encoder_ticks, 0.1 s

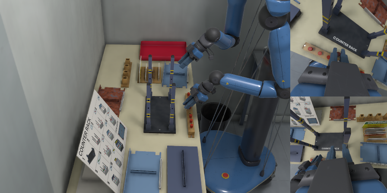R joints -49 -12 137 -30 -94 36, 387 -30 275, 67 1 -74, 3 -100 2, 25. L joints -27 -28 121 -14 -59 43, 376 118 111, 59 -7 -80, 16 -97 20, 13. Torso joints 745. Base. Camera 717 1418 1246, -7 -77 -63, -100 10 0
1486,1915,3610,1704,975,2460,25,1746,1734,3422,1894,1376,2538,13,745,0,0,2048

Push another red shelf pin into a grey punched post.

1485,1886,3557,1774,1058,2426,25,1940,1747,3428,2110,1368,2334,0,745,0,0,2048
